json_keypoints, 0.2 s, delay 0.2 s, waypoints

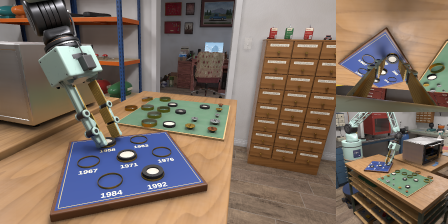R 750 72 910, -2 -46 -89, 100 -7 1, 53. Base. Camera 291 -255 1155, 90 29 -31, 32 -95 2
{"arm": {"points": [752.7, 127.7, 1016.5, 713.7, 74.9, 909.6, 786.4, 69.8, 910.5]}, "base": [0.0, 0.0, 0.000]}

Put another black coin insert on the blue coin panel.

{"arm": {"points": [753.4, 128.1, 1020.4, 713.4, 74.7, 914.3, 786.1, 69.5, 914.5]}}
